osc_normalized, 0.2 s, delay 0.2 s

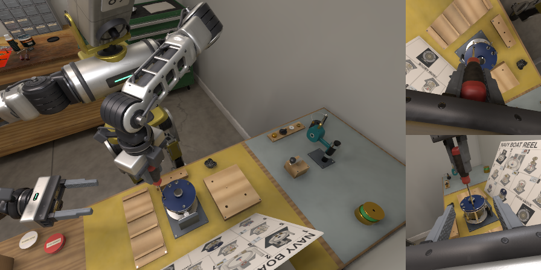R 366 -240 237, 44 88 -18, 89 -45 0, 66. L 422 -84 260, 0 0 -100, -45 89 0, 29. Base. Camera 716 -120 692, -55 37 -75, 60 80 -5

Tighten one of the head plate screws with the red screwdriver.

[0.000, 0.000, 0.000, 0.000, 0.000, 0.000, -0.19, 0.000, 0.001, -0.037, 0.004, -0.001, 0.343, 1.00, 0.000, 0.000, 0.000]
